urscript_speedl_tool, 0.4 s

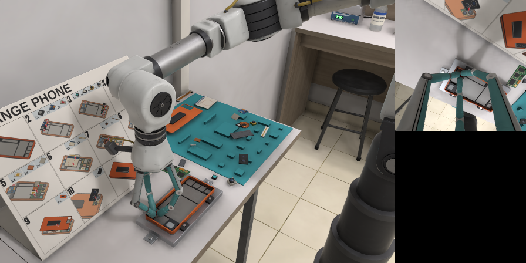R -79 592 547, 0 100 0, 59 0 81, 4, tips 0 -7 198, 9 3 198, -9 4 198. Base. Camera 626, 1 56 83, 100 -3 0

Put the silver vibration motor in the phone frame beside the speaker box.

speedl(in_tool([-0.001, -0.002, -0.010, 0.00, 0.00, 0.00]), a=5)
rq_move(233)
set_thumb([0.000, -0.009, 0.004])
set_index([0.014, 0.010, 0.005])
set_middle([-0.009, 0.006, 0.004])
set_base([0.000, 0.000, 0.000])
